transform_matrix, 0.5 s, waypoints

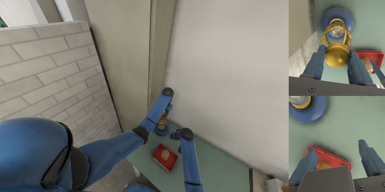R 525 -72 165, 33 11 -94, 31 -95 0, 80. L 632 64 276, 2 -1 -100, -44 -90 0, 42. Base. Camera 109 29 927, 69 27 -68, 36 -93 0
right matrix: 0.892 0.313 0.326 0.525 0.293 -0.950 0.110 -0.072 0.344 -0.003 -0.939 0.165; gripper: 0.080
left matrix: 0.896 -0.443 0.023 0.632 -0.443 -0.896 -0.007 0.064 0.024 -0.004 -1.000 0.276; gripper: 0.042
base: 0.000 0.000 0.000

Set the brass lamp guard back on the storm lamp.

right matrix: 0.892 0.313 0.325 0.525 0.294 -0.950 0.109 -0.071 0.343 -0.001 -0.939 0.165
left matrix: 0.897 -0.443 0.001 0.644 -0.443 -0.897 -0.002 0.060 0.002 0.001 -1.000 0.276; gripper: 0.033
